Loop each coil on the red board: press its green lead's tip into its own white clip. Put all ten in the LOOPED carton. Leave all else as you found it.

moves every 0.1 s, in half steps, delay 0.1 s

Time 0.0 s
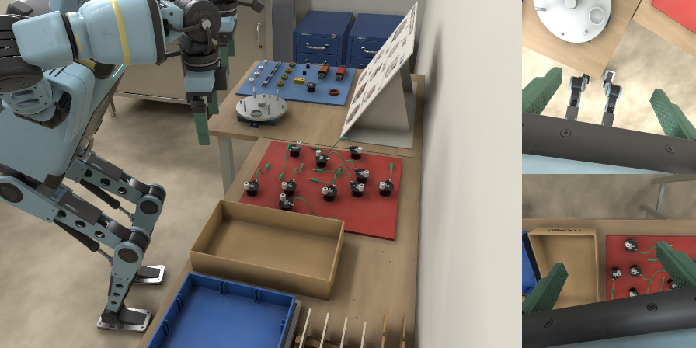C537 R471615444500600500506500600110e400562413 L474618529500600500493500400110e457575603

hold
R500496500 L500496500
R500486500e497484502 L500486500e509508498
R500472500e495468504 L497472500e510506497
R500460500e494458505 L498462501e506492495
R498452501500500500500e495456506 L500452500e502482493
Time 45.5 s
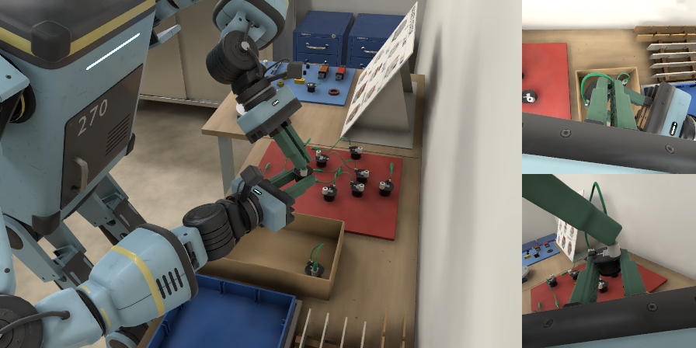C537 R517622413575500566566500425025e420615324 L515614408553576464444500417006e503540497

L498488501
L500494500
hold
hold
R499508498498500501518
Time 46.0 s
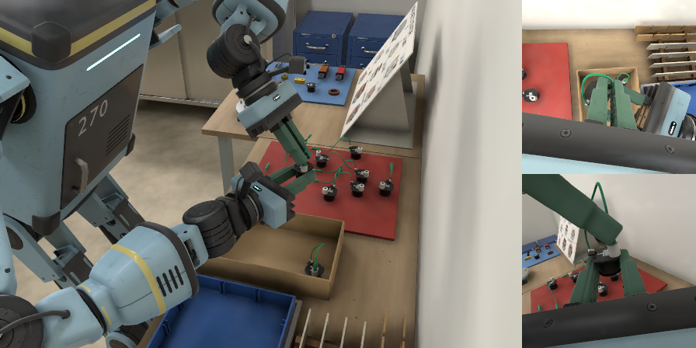C537 R517621413575499566566499425025e420615324 L515613408553577464444500417006e503539497

hold
hold
hold
R498504497
R486502488
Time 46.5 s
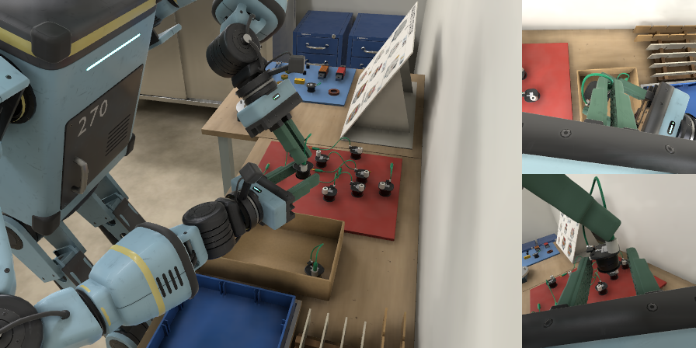C537 R517621413575500566566499425043e420615324 L515612408553577464444500417006e503539497

R471500472
R454502450
R441502434 L499502498
R445500422503498500500 L504514495
R454500414e396528507 L511528491500502500500
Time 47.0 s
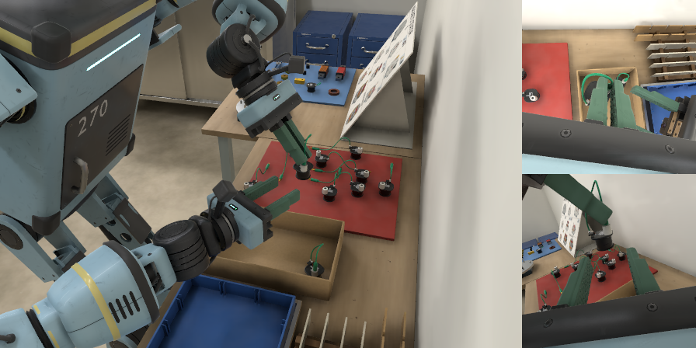C537 R503622396574500567567500426043e398620321 L516614408553577464444500417006e503540496

R459504411e411510503 L519550485500506500500
R460500412500498500500e421502503 L526574478499506498500
R466502423e438500502 L526598478499506498500
R476500443e458496502 L525608480499506498500
R486500468e478498501 L520608487
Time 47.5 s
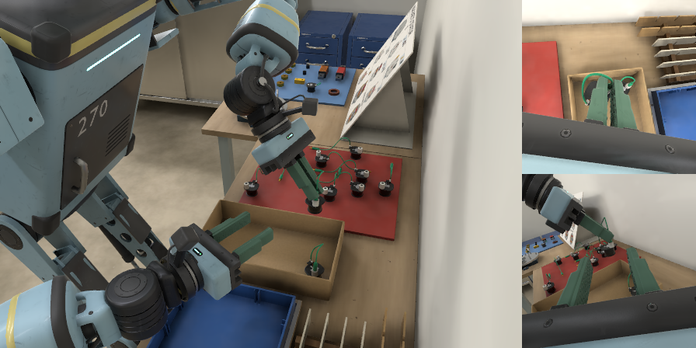C537 R494622376574500568568500426043e379620321 L522638402551577461439500420006e507555490

R496498488e491500502 L515598493
Re501500502 L509580498
L506554501
L502536499
L500530500500500500510
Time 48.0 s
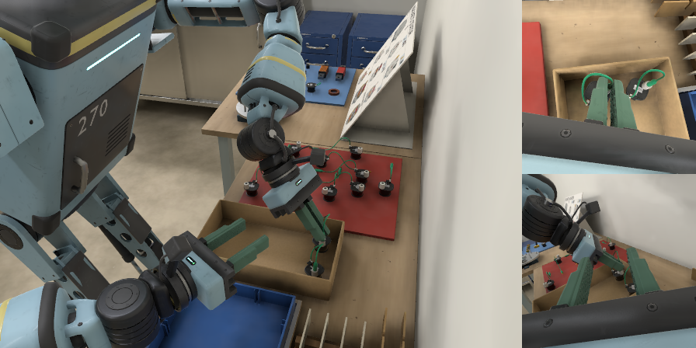C537 R494622376574500568568500426043e378620322 L524654401551577461439500421006e508569486

L500520500
hold
R500500500
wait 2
L491486507
L479470516
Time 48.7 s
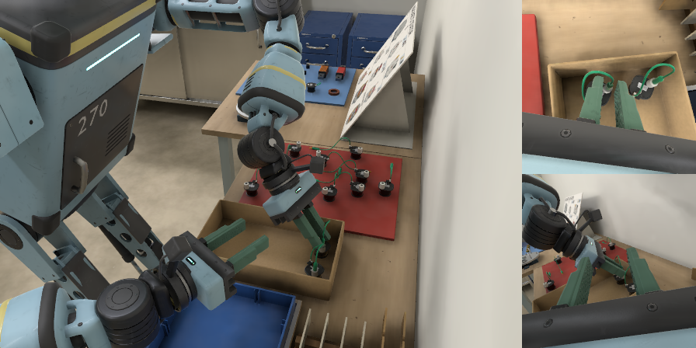C537 R494622376574500568568500426043e378620322 L523656402551576461439500421016e508571487

L470454523501502502500e503458520
L466448528502506503525e501448524
L467450536508518507500e501438540
L469454542514534512500e498428552
L464466555522546516500e490420553
